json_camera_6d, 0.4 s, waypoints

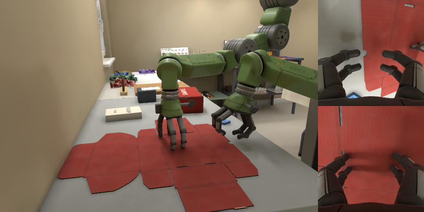R 43 118 775, 3 96 27, 33 24 -91, 100, tips 18 -59 146, 18 57 146, -18 57 146, -18 -59 146. L 238 102 751, -27 94 23, -95 -23 -20, 44, tips 18 30 130, 18 -30 130, -18 -30 130, -18 30 130. Base. Camera 346, -4 -96 -28
{"right": {"position": [0.043, 0.118, 0.775], "rotation": [0.942, -0.121, 0.313, 0.333, 0.242, -0.911], "gripper": 0.100, "thumb": [0.018, -0.059, 0.146], "index": [0.018, 0.057, 0.146], "middle": [-0.018, 0.057, 0.146], "ring": [-0.018, -0.059, 0.146]}, "left": {"position": [0.238, 0.102, 0.751], "rotation": [0.133, 0.268, -0.954, -0.954, -0.228, -0.197], "gripper": 0.044, "thumb": [0.018, 0.030, 0.130], "index": [0.018, -0.030, 0.130], "middle": [-0.018, -0.030, 0.130], "ring": [-0.018, 0.030, 0.130]}, "base": [0.000, 0.000, 0.000]}

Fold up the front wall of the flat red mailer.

{"right": {"position": [0.046, 0.136, 0.782], "rotation": [0.942, -0.130, 0.310, 0.333, 0.248, -0.909], "gripper": 0.100, "thumb": [0.018, -0.057, 0.147], "index": [0.018, 0.058, 0.148], "middle": [-0.018, 0.059, 0.147], "ring": [-0.018, -0.056, 0.148]}, "left": {"position": [0.233, 0.120, 0.754], "rotation": [0.133, 0.261, -0.956, -0.956, -0.219, -0.193], "gripper": 0.045, "thumb": [0.018, 0.031, 0.131], "index": [0.018, -0.030, 0.131], "middle": [-0.018, -0.030, 0.131], "ring": [-0.018, 0.030, 0.131]}, "base": [0.000, 0.000, 0.000]}
